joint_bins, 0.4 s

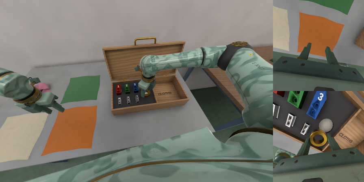R joints 87 38 -101 108 106 -92 59, 424 -156 126, 0 0 -100, 64 -76 -1, 55. L joints 105 67 -115 117 -120 88 -162, 397 325 171, 0 0 -100, -10 -99 0, 49. Torso joints 387. Base. Head -14 54. Camera 120 -18 593, 56 -14 -81, -25 -97 0

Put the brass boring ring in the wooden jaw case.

120 123 132 97 126 133 101 105 128 128 128 128 128 128 128 112 128 128 128 128 128 128
